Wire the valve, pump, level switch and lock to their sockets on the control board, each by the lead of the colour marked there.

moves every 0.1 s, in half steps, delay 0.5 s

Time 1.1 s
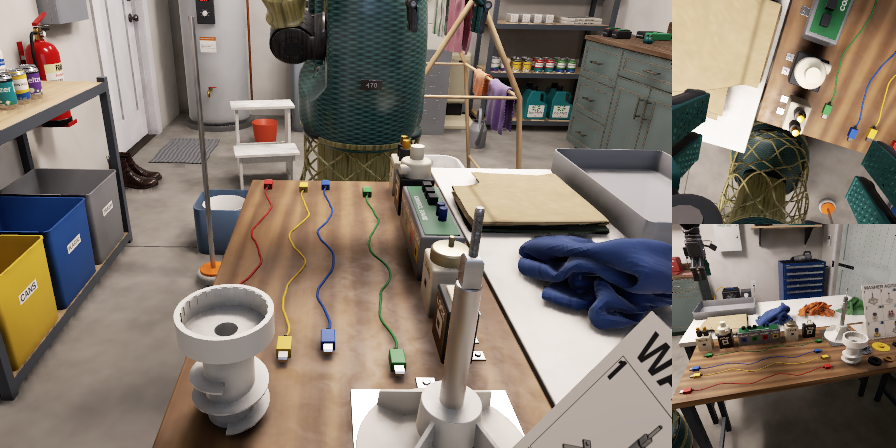C525 R557525517500600500400500497112e465430586

hold
R491504498498498500500
R476512493496492499500
R451524485492484500500
R424536475487474499500e432512497
R406546468485468497500e409520497
R396552467485466495500e397526497
R393552465483466496500e391530501
R394552467483466496500e387538502
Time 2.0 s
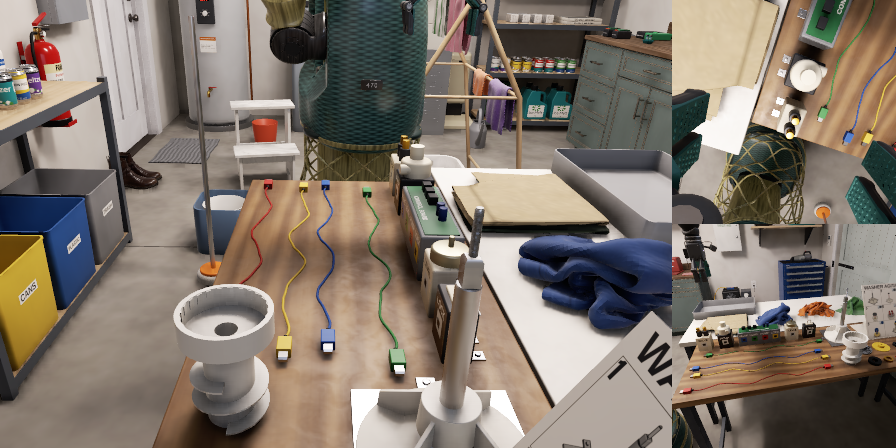C525 R553527516500600498400500493112e463430586

R394552467484466493500
R393554465484466493500
R398550466484466491500e381564507
R405548471486468491500e381574507
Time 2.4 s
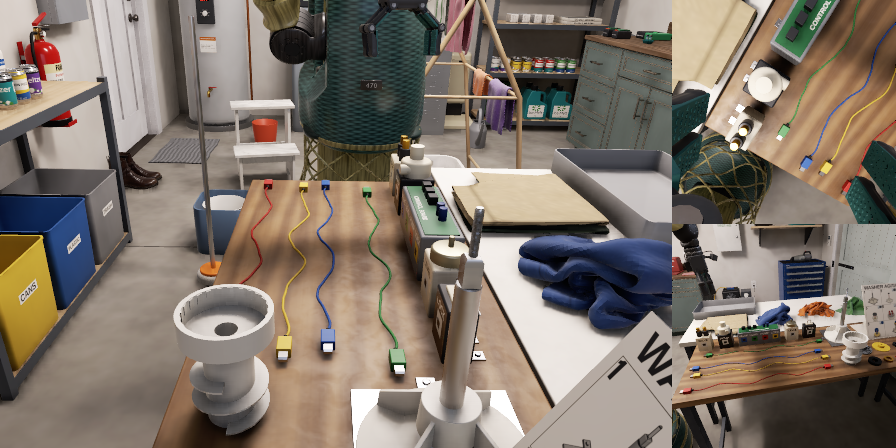C525 R533537509504599488405501470112e445434585

R420540475490474494500e405566508
R445528482493482496500e436548509
R473512490495490497500e466526506
Re488510503
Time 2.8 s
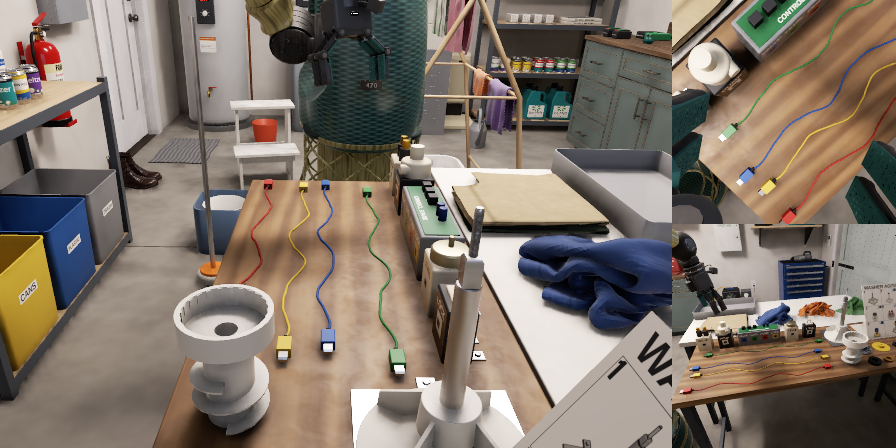C525 R510549502514597478416500446112e421444586

hold
hold
hold
hold
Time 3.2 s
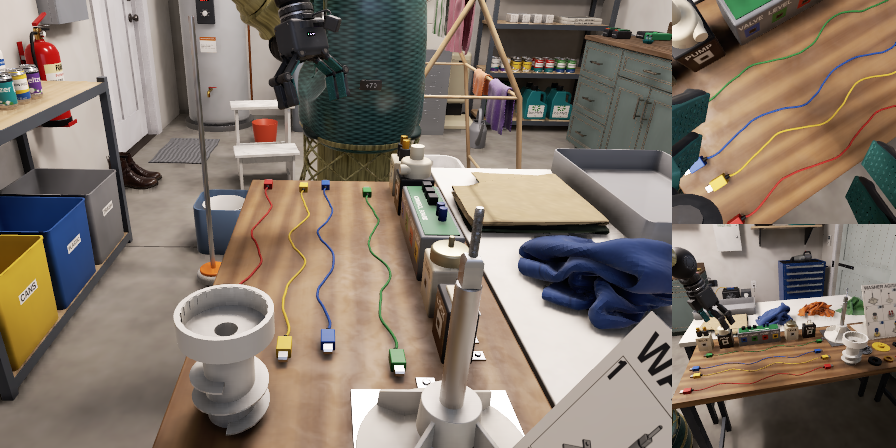C525 R495557497523594475426500432112e400458587

hold
hold
hold
R501504506500492502493
R500510510503478503476
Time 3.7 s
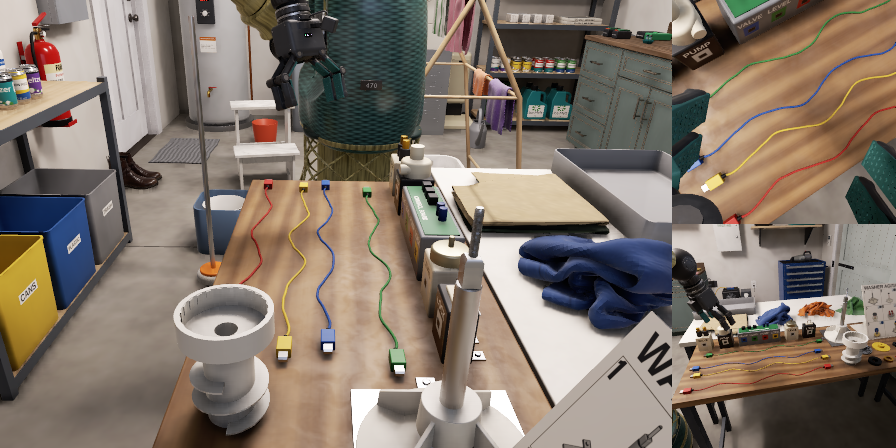C525 R494557497524594475427500432112e398459588

R499518515503462503500
R497526521505448505474e464556480
R496532526504438507500e467560475
R498534527504432507472e475554473
R499534529504432509500e483546473
R496534528502432510484
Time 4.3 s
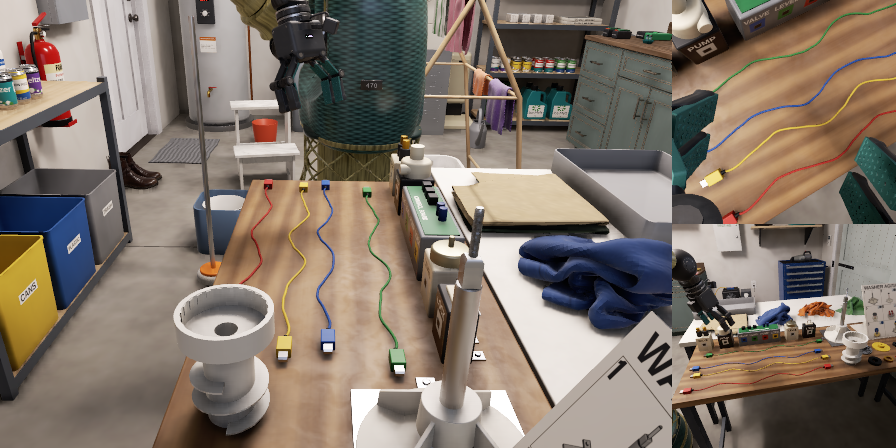C525 R495558498524594477432500427094e397461587

R496534526500432508500
R496534528500432508500
R498532527498432509500e501526479
R498532527496432509500e503526479
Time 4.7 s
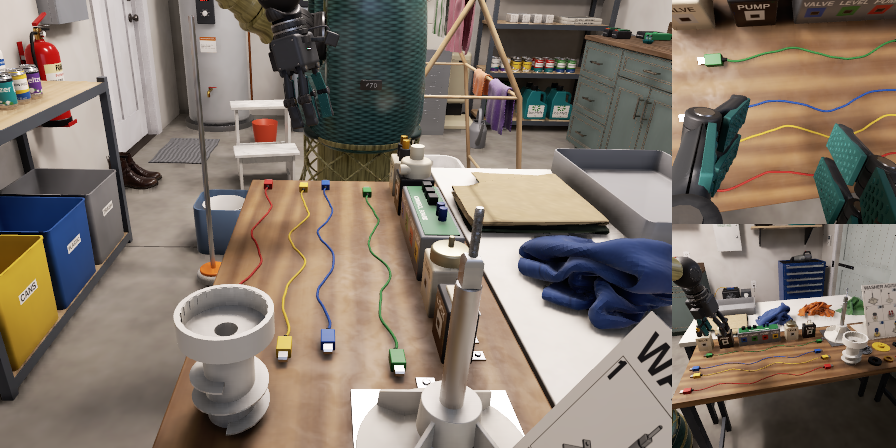C525 R494564503527596491470500405057e391472582

R496532526496432509500e504522481
R494534528496432509500e504518483
R496536528496432507500e503518485
R496536528493432506500e501516487
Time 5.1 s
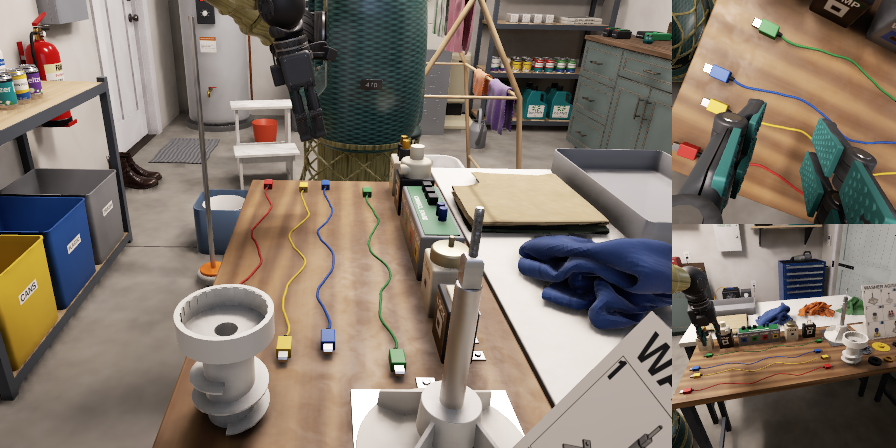C525 R493571509522598504520500402041e390479577

R495542532491434506500e498516490
R494548536489434507500e496518493
R495548538487436505500e491520498
R496546536488442503500e488520501
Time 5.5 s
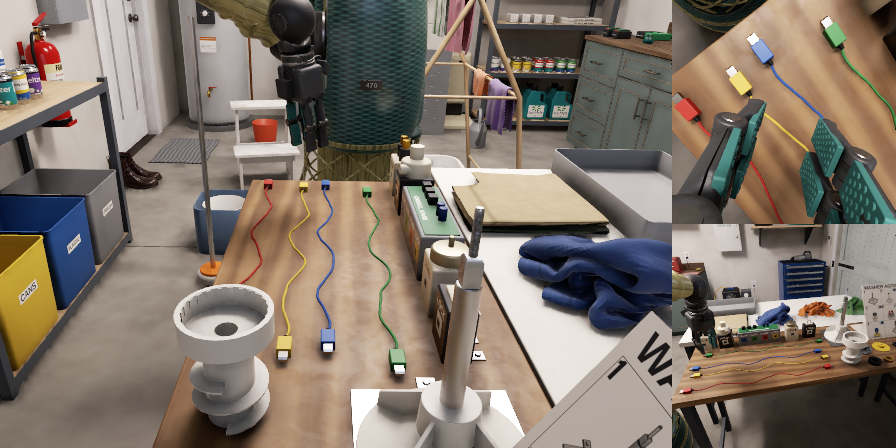C525 R492579515512599510565500424041e390484573

R496534528490456502500e490516502
R498522519494470501500
R500510508
hold
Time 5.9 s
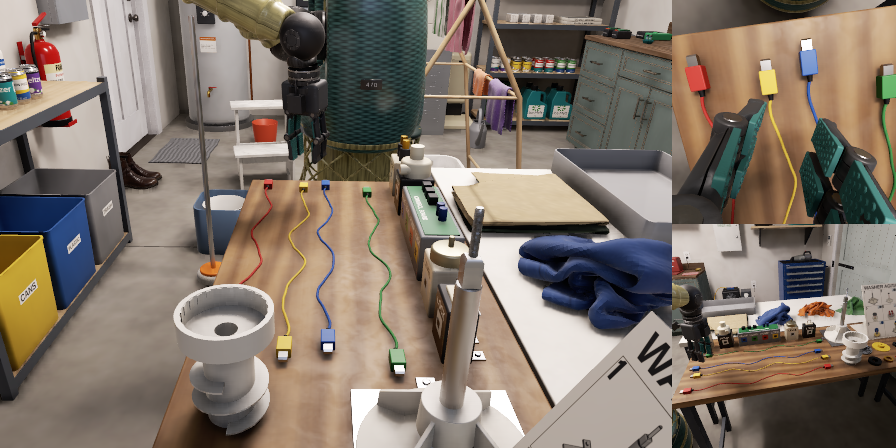C525 R491588522503600507594500465041e390488571

R502500500500500500500
hold
R500500500500500500496
R498506500
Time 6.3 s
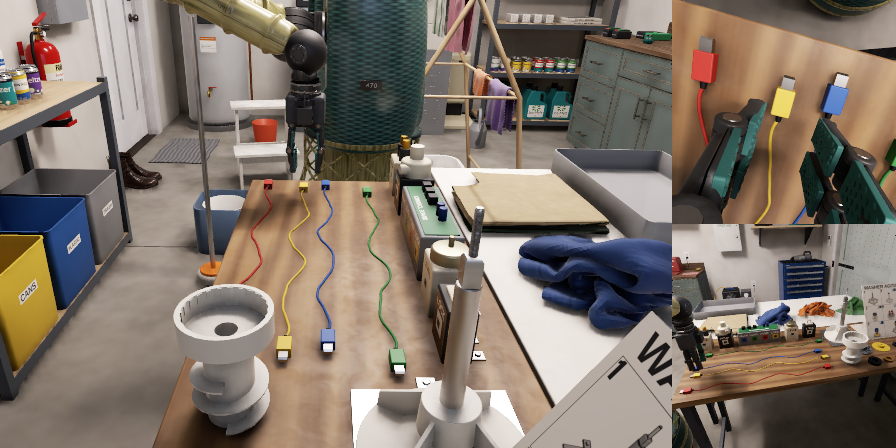C525 R490595528500600500600500499041e388492571

R498516500500500500493
R496528501
R494538501
R496540501
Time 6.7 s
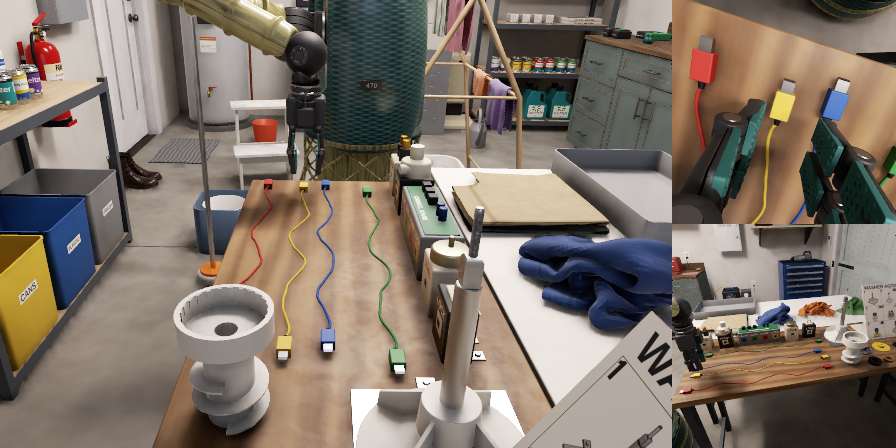C525 R490596528500600500600500501041e388492571

R500536500
R500526500e500518490
R500516500e497514495
R500506500
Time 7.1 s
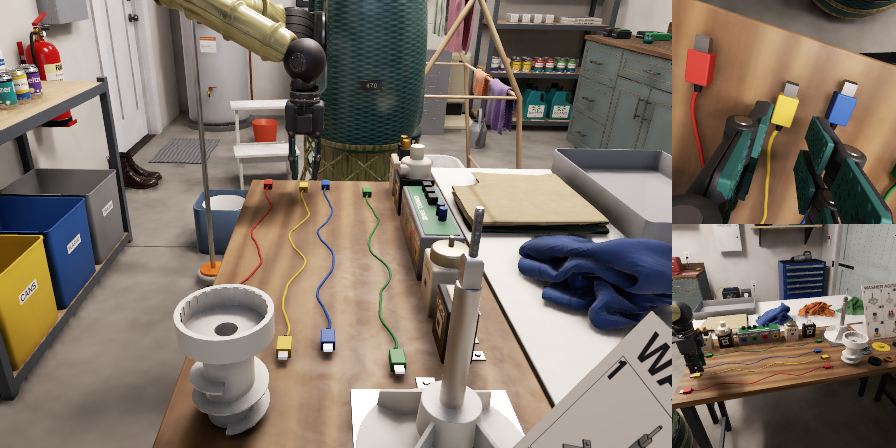C525 R489600528500600500600500501030e388493571

hold
R502498501500500500470
hold
R500500500
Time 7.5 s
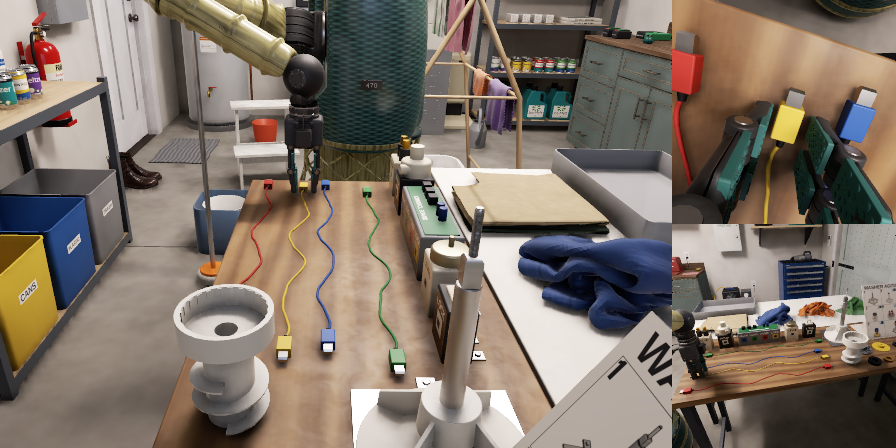C525 R489607528500600500600500501030e388496568

hold
hold
hold
R500490500
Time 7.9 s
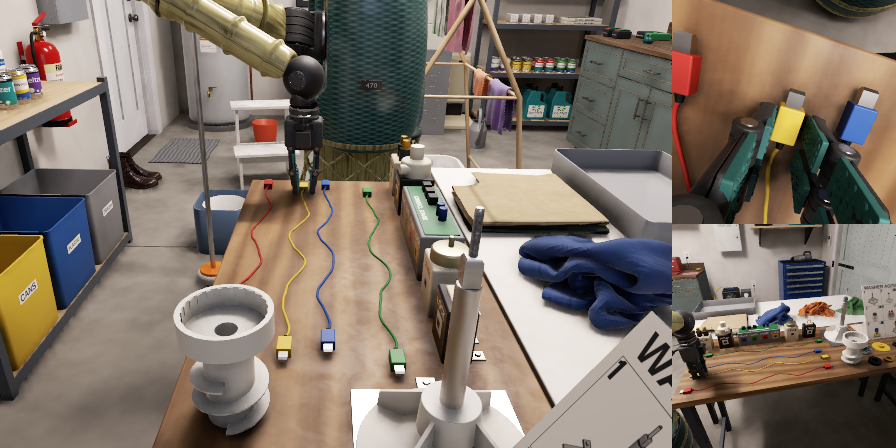C525 R489608528500600500600500501018e388497568

R502474500
R504452491500506500500
R507434478500512500500e503474512
R514422456500522500500e515470503
R520416436500532500500e529464493
R527416422500540500500e540458487
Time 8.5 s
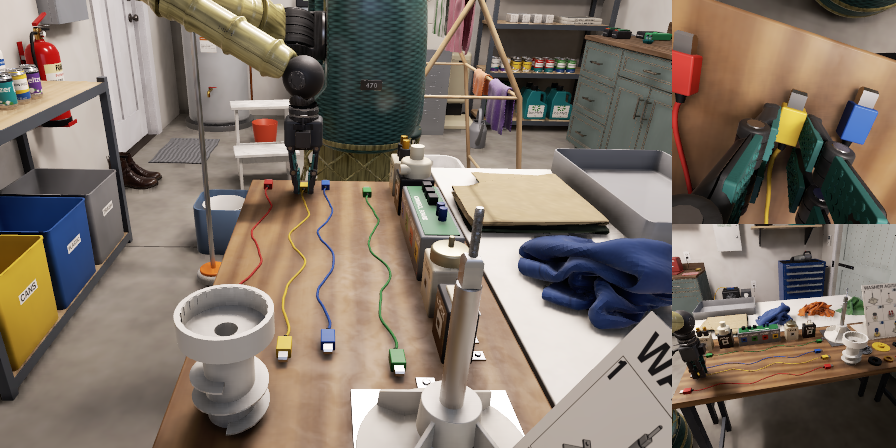C525 R488607528500600500600500501018e388496568

R528422416500544500500e547460481
R530440407498548500500e555468471
R532460398498552500500e563478461
R534482391500556500500e571486453
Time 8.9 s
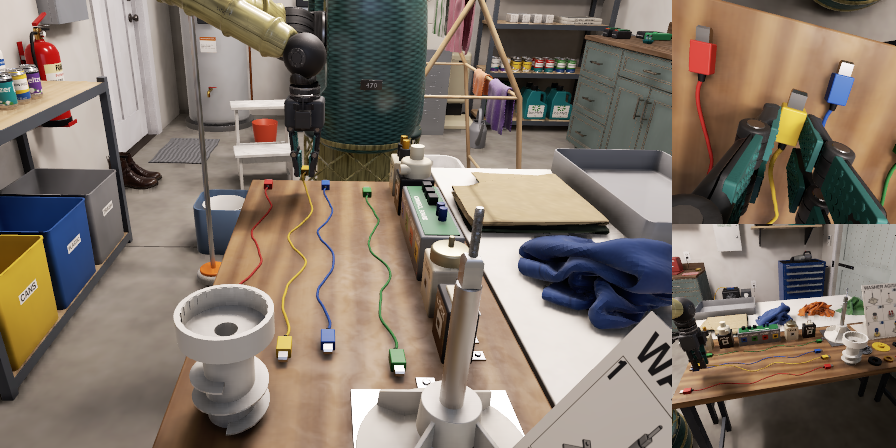C525 R490594523500600500600500491018e389491570

R537494385500558500500e578494447
R536502383498560500500e582502446
R536508383496560501500e584508448
R533520388498558500500e584516448
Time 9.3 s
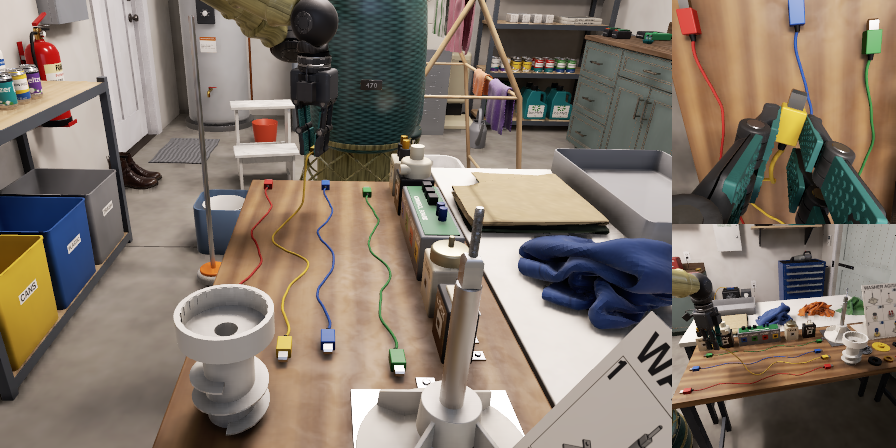C525 R495578505500600500592500460018e399483566

R534532389498556499500e586526445
R533550394498554500500e584540446
R530564401498552500500e582554446
R531568411496546501500
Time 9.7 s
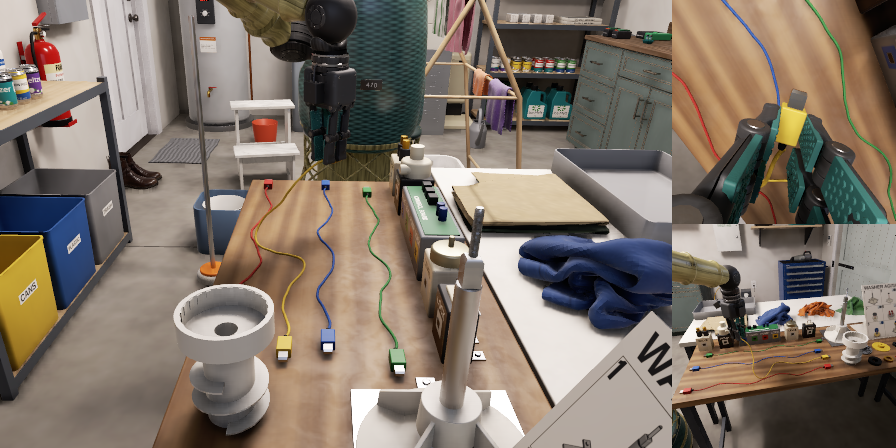C525 R503575480500600501567501425018e416482555

R530566425496538501500
R531556450496526501500
R529548475498514500500
R521534491498506500500
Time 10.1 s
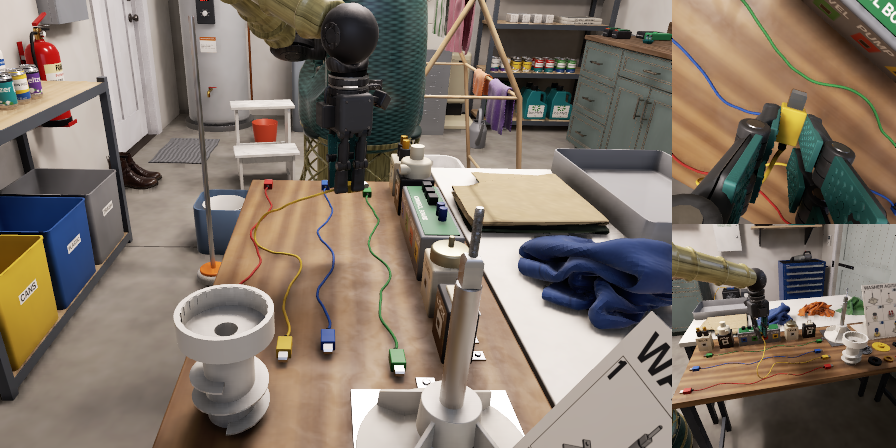C525 R510581457500600502531501405018e435487543

R512522499
R506508501
hold
R500500500
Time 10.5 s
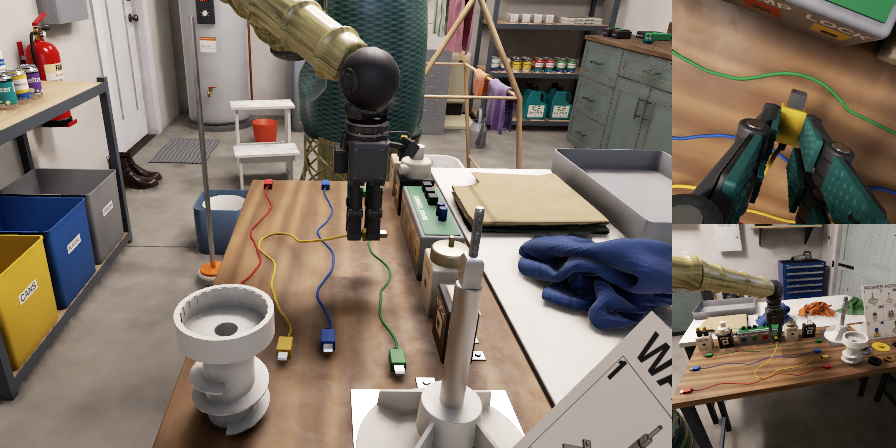C525 R517595441500600501503501400018e451499534

hold
hold
hold
R508500500
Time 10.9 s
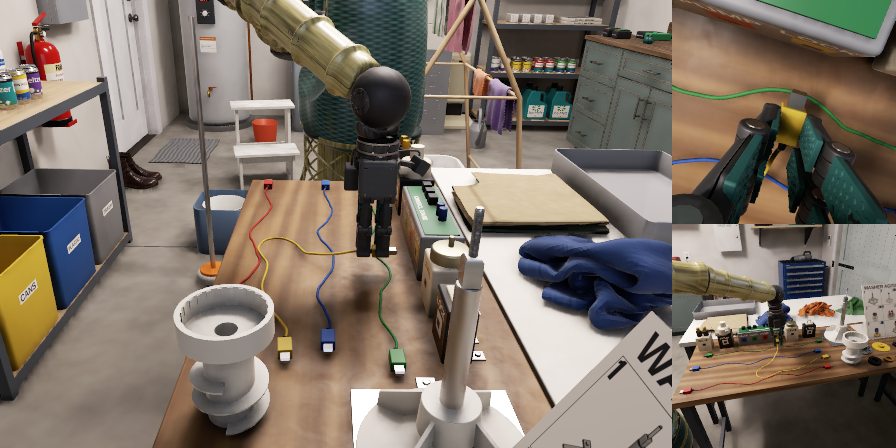C525 R520600440500600500500500400018e454501532

R515500501
R523500503e511508495
R528500504
R527500502
R523500501
R521500501
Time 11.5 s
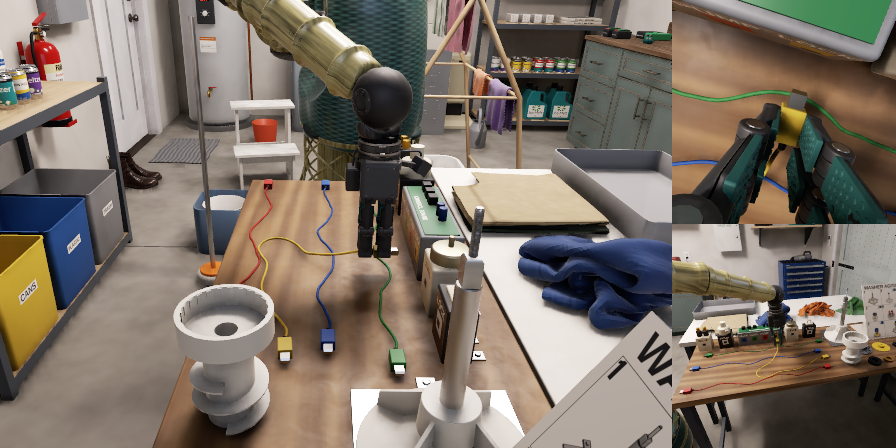C525 R521600440500600500500500400018e455502532

R519500502
R518500500
R523500501
R525500500
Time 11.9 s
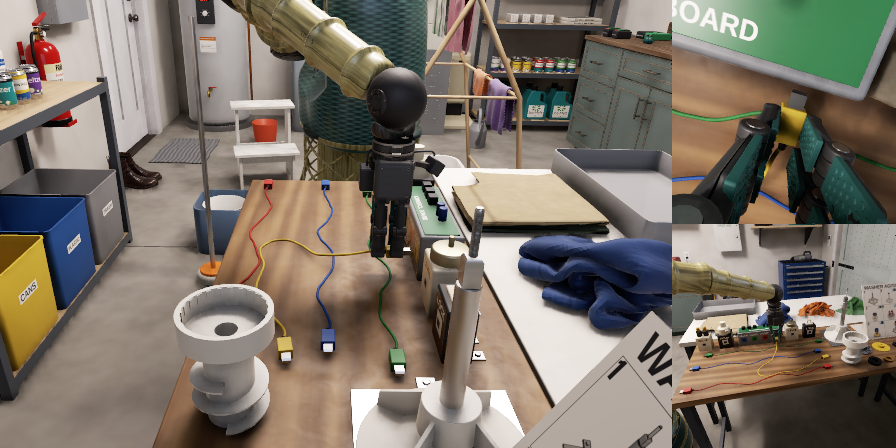C525 R526600440500600500500500400018e458503531

R527500502
R523500501
R523502501
R517502502
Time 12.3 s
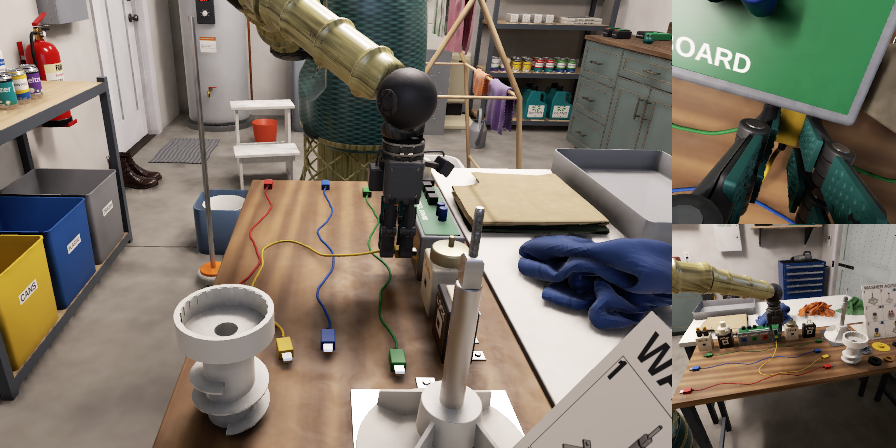C525 R530600440500600500500500400018e461503531

R509502502
R504502501
R500500502
R499500502
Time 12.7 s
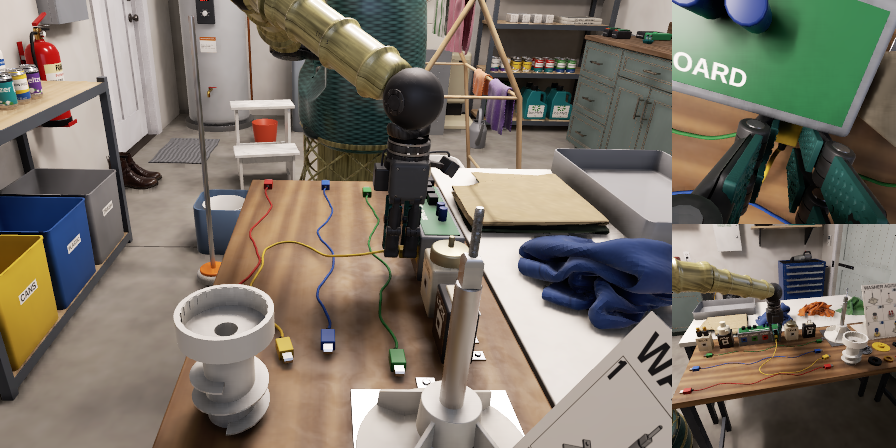C525 R531600440499600500500500400018e463503531

hold
hold
R500500502500500498518
R499500502
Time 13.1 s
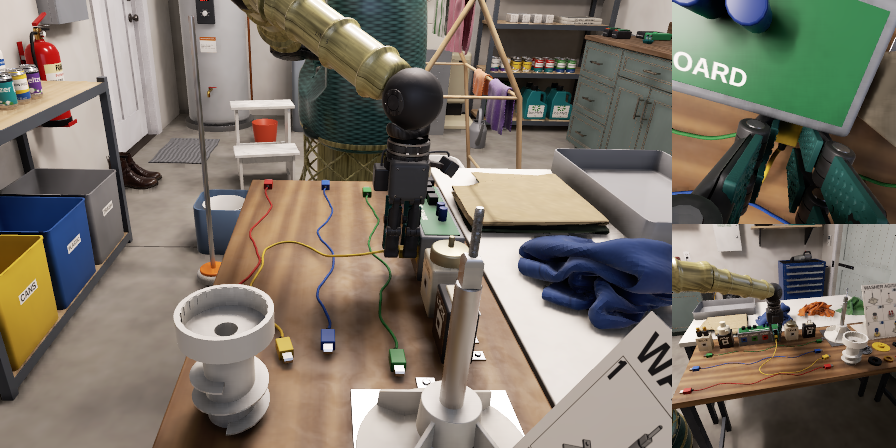C525 R531600440499600500500500400018e463503530

R498500500
R500500500
hold
R504500501
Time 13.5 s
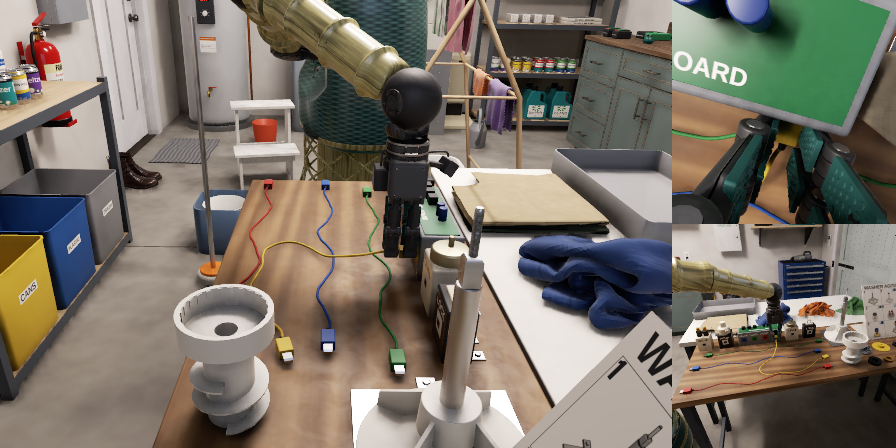C525 R531600440500600500500500400018e462502531

hold
hold
hold
R494488499
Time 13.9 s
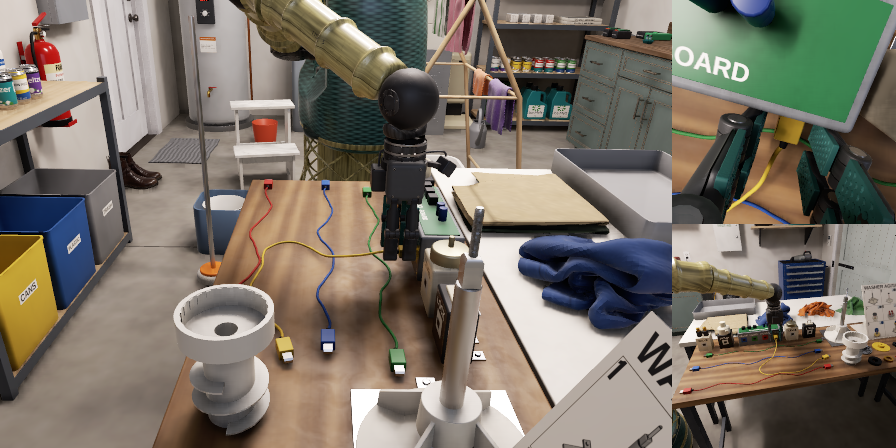C525 R531600440500600500500500400036e461502531

R488478503500498500500e486492503
R479464517500490500500e469478509
R473456535500478500500e453466517
R467454559500462500500e433454528
R466462584500448502503e420454535
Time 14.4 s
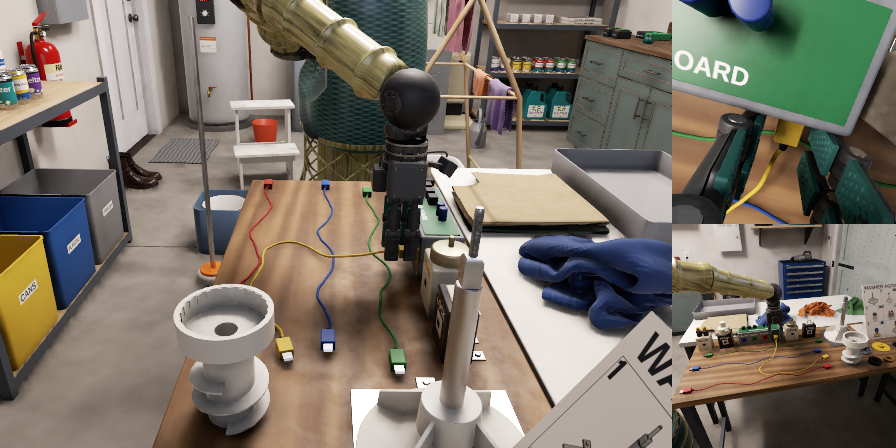C525 R531600440500600500500500400036e462502531

R465466598500438502500e411456539
R467468604502434500504e410462544
R471472605502434500500e415470542
R478478608502432501500e425478540
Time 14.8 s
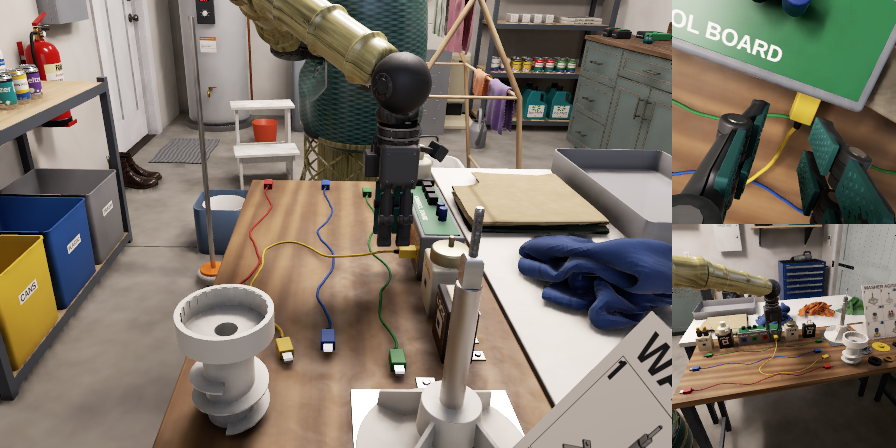C525 R527593443500600499508499400036e455498533

R490486607502432501500e438484535
R502494606502432501500e449492528
R510498606502432501500e460496522
R514502606502434501500e467498518
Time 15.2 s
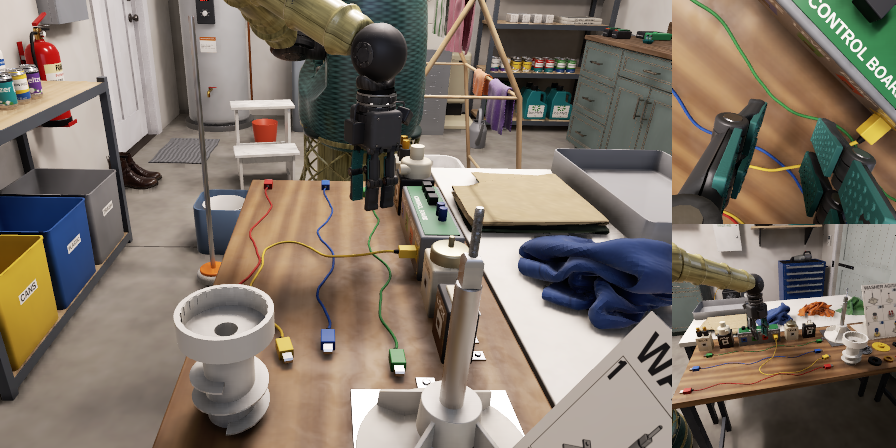C525 R520586463500600499549499413040e437488542

R518502605502438501500e473498517
R520502602502444500500e480498513
R524502593502460500500e492494508
R527502580502476500500e503490503
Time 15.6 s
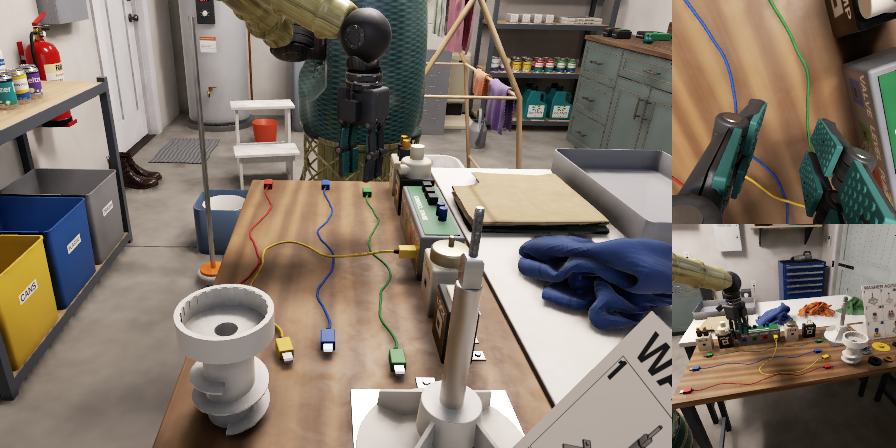C525 R517582486500600499585499447040e423484549

R524502558e508492500
R516500535e508494500
R508500517e506498499
R503500505e501502498
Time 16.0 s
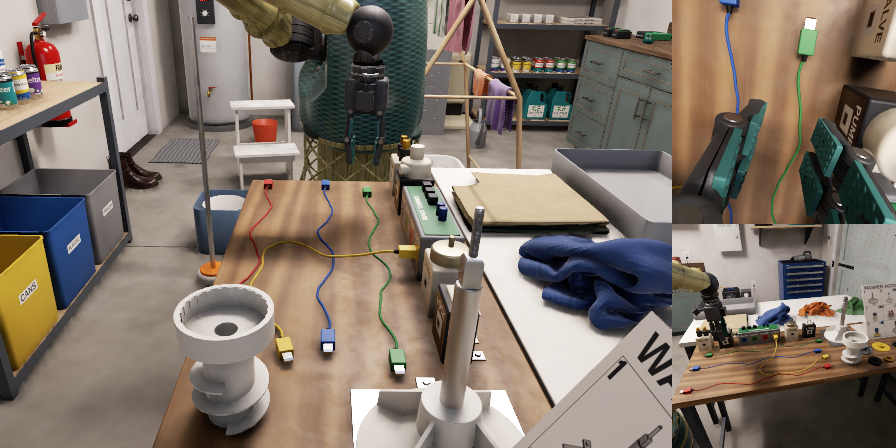C525 R520583508500600499599500490040e417483553

hold
hold
R498510500500500500495
R496524501500498500489
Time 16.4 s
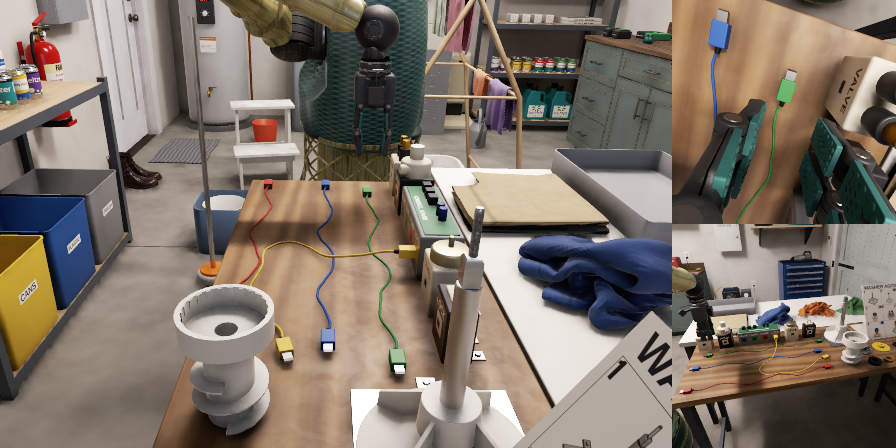C525 R525583521500600500600500500040e418481554

R495542503
R495556503e505524485
R496564501e508532480
R500568498e512532479
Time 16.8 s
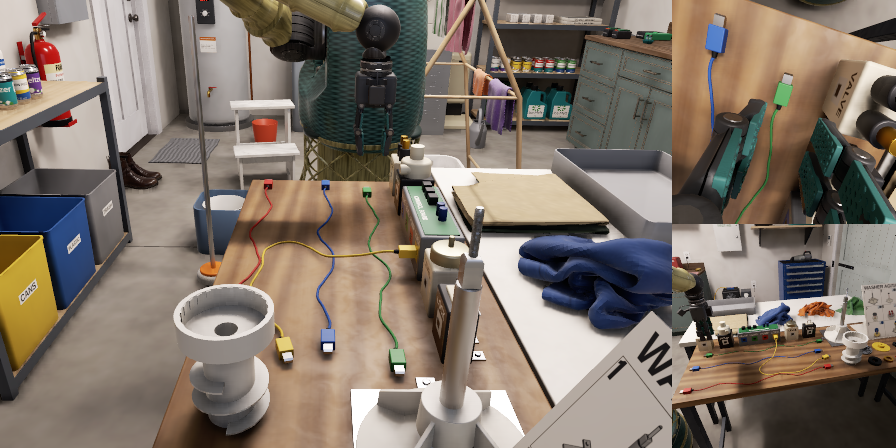C525 R525583522500600500600500500040e418481554

R500566500e513530478
R502554500e510526481
R500538502e507520488
R500524500e504512493
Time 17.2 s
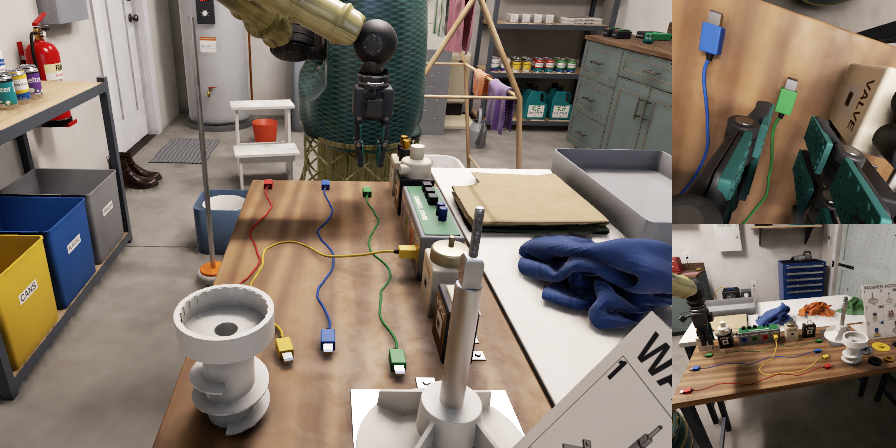C525 R524591522500600500600500501029e418484552

R500510500e501506498
hold
hold
R500498500500500500471
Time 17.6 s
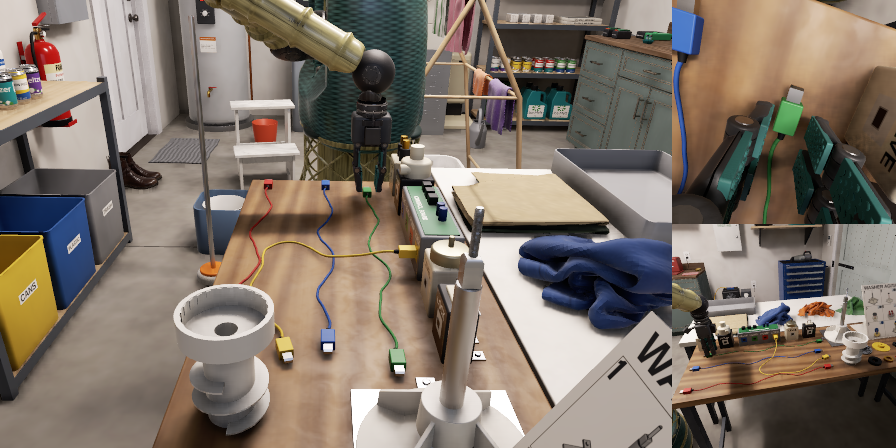C525 R524605522500600500600500501029e420491547

hold
hold
hold
hold
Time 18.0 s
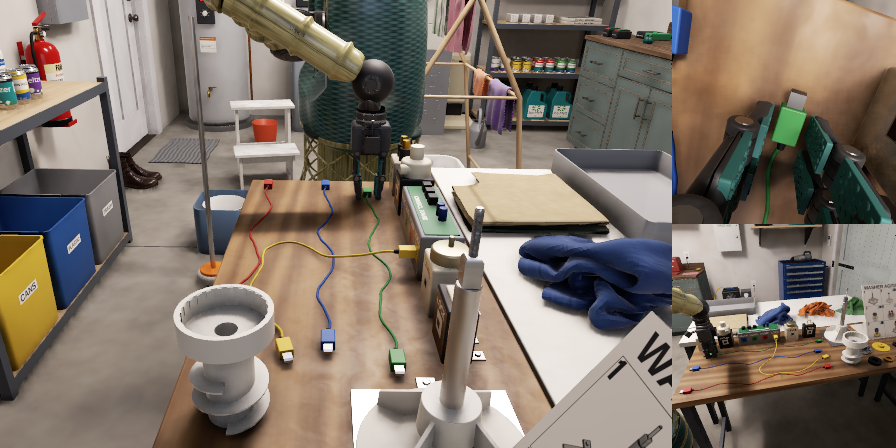C525 R524608522500600500600500501029e421492546

hold
R498488500
R496474499500502500500
R491454490500510500500
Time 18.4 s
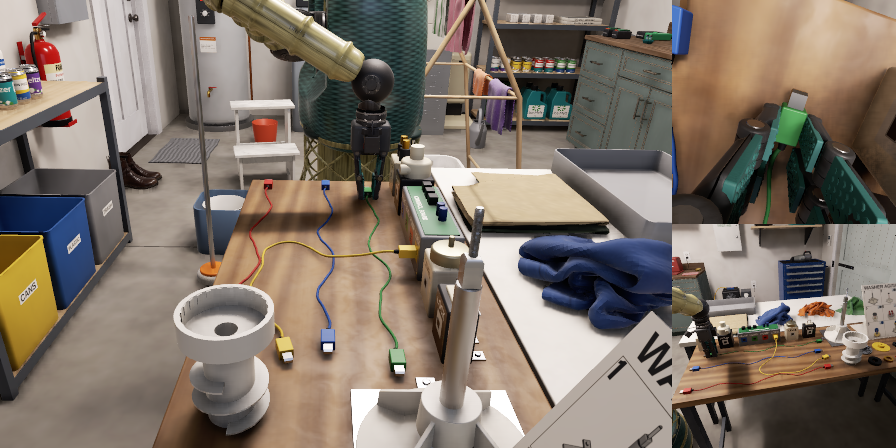C525 R524608522500600500600500501018e421492546

R484440475500522500500e481472523
R473436455500538500500e477476524
R467442436500554502500e482478521
R472454422500562500500e497482513
R481470420500566500500e511484504
R491484418500568500500e525488492
